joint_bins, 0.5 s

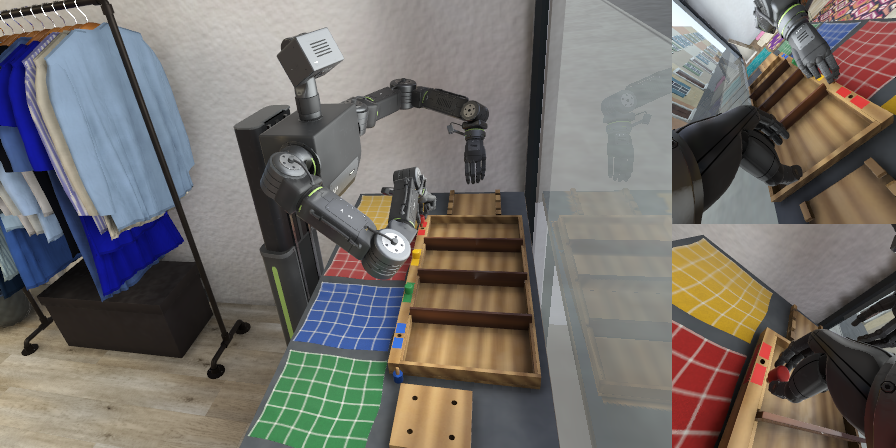R joints 56 10 -85 117 47 -68 18, 293 149 101, 1 0 -100, 10 100 0, 17, tips 13 24 104, 20 54 105, 5 54 105, -9 34 51, -18 33 46. L joints 75 83 -83 110 118 -63 -63, 413 309 171, 0 0 -100, -17 99 0, 39, tips 12 -14 104, 18 -65 105, 3 -65 105, -10 -66 102, -23 -67 92. Torso joints 740. Base. Camera 692 -1072 844, -43 75 -49, 90 42 -15

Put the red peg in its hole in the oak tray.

121 109 118 104 116 137 129 6 128 128 128 128 128 128 128 128 128 128 128 128 128 128 128 128 128 128 128 128 128 128 123 128 128 128 128 128 128 128 128 128 128 128 128 128 128 128 128 128 128 128
